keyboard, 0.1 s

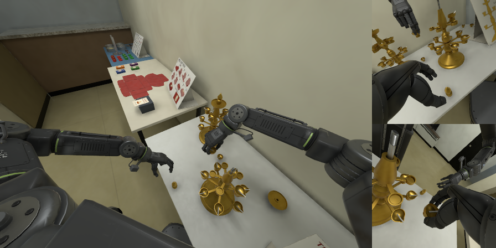R 117 477 302, 3 100 6, -93 5 -37, 30, tips 13 16 105, 20 58 105, 5 59 105, -8 35 48, -18 34 44. L -102 559 237, 13 94 -32, -93 0 -37, 50, tips 13 -8 105, 20 -70 105, 5 -71 105, -8 -34 55, -18 -33 50. Base. Camera 1442, 0 72 70, 100 0 0

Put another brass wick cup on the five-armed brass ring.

R> a3 r7 s19 k1 q3 x15
